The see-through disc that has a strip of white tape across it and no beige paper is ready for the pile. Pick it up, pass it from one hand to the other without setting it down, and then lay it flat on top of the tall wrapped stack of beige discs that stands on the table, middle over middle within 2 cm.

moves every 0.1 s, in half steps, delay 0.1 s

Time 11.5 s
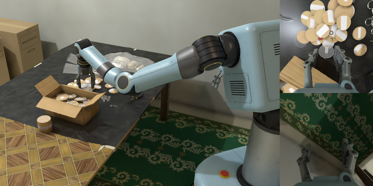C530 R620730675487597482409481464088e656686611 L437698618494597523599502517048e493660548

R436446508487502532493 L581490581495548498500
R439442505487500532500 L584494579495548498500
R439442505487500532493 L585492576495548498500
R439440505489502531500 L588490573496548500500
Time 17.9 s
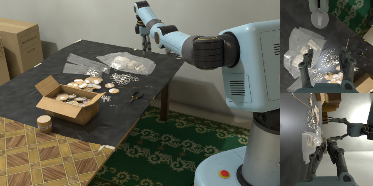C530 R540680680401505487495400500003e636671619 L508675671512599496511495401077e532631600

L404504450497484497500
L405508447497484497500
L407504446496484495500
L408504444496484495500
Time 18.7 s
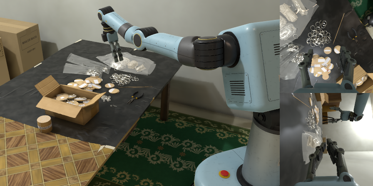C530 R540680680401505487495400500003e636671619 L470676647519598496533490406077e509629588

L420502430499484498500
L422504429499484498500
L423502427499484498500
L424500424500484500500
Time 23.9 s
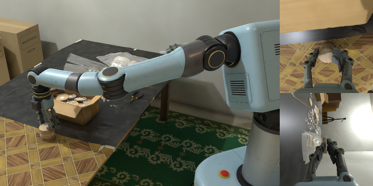C530 R541680680401505487495400500003e636671619 L409700530500600500584500446048e480634498

R498504501 L501504502
L501496502500500500510
L499488503500500500504
L498484501500500500518
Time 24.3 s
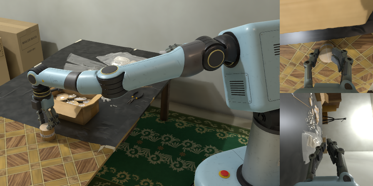C530 R540680680401505487495400500003e636671619 L409699530500600500584499446051e480632497

L497484499
L496488495500500500522
L495496489
L494500485
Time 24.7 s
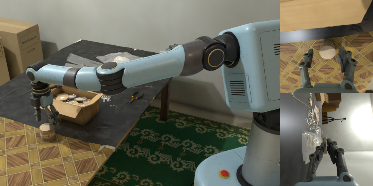C530 R540680680401505487495400500003e636671619 L409696529501600500584499446083e480628496

L495500489
L498502496
hold
hold
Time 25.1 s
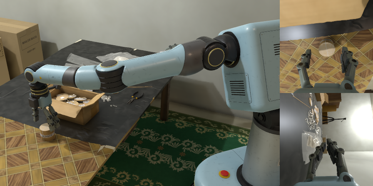C530 R540680680401505487495400500003e636671619 L408696527501600500584499446087e479626496

L501508502
L501516502500500500497
L502524499
L502528499500500500492
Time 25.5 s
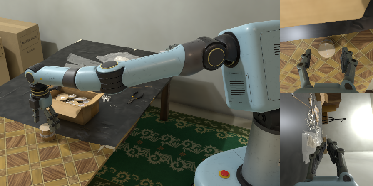C530 R540680680401505487495400500003e636671619 L408697527501600500584499446084e480627495

L502526499
L500526500500500500496
L501522502
L499518503
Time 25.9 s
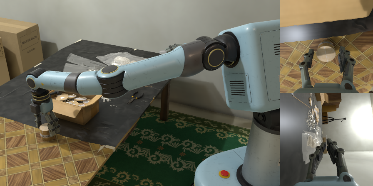C530 R540680680401505487495400500003e636671619 L409702527501600500584500446075e480631496

L498510501498500501500
L500506500
hold
L499502503500500500475
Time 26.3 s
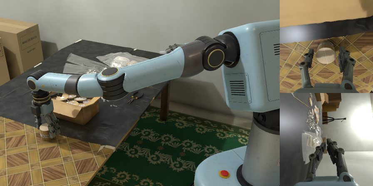C530 R540680680401505487495400500003e636671619 L409704527500600500584499446075e480633496

hold
hold
hold
hold
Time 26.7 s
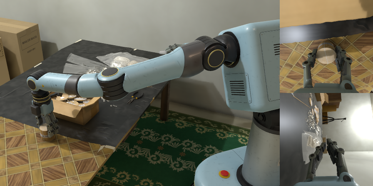C530 R540680680401505487495400500003e636671619 L409704527500600500584500446053e480634496

hold
hold
L500502500500500500496
hold
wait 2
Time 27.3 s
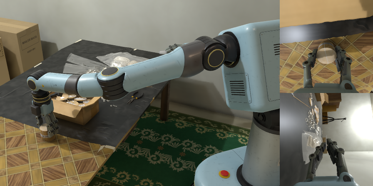C530 R540680680401505487495400500003e636671619 L409704527500600500584500446053e480633496

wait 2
L498496501
L496490502
L492478506
L488470507
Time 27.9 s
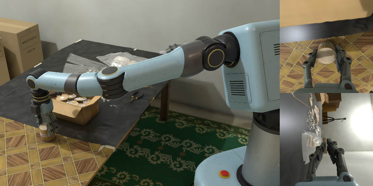C530 R540680680401505487495400500003e636671619 L408702527500600500584500446053e480632496

L487466510
L487468510
L487470510
L487470510
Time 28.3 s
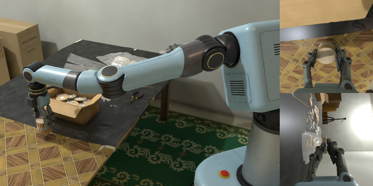C530 R540680680401505487495400500003e636671619 L406695529501600500584500446053e479633500

L488466512
L490466513
L490466513
L488468514
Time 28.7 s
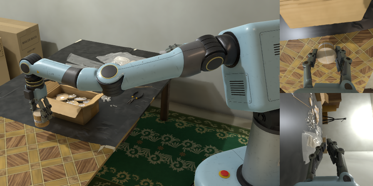C530 R540680680401505487495400500003e636671619 L403687531500600500584500446053e478634505

L490470517
L493470518
L494470522
L492472523
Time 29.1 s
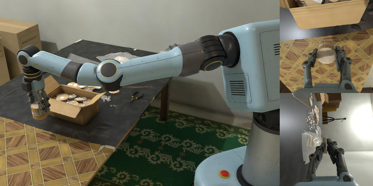C530 R540680680401505487495400500003e636671619 L401680534500600500584500446053e477634512

L492476527
L495476528
L495476535
L498474540
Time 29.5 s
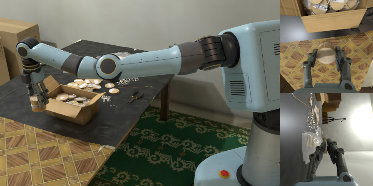C530 R540680680401505487495400500003e636671619 L400675539500600500584500446053e476631520

L502472556
L508470569
L515470585
L522472597500502500500
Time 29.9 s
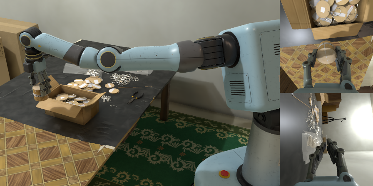C530 R540680680401505487495400500003e636671619 L401668551500600500584500446053e476627531

L528478605
L533486608500504500500
L537494606500504500500
L541498604500506500500
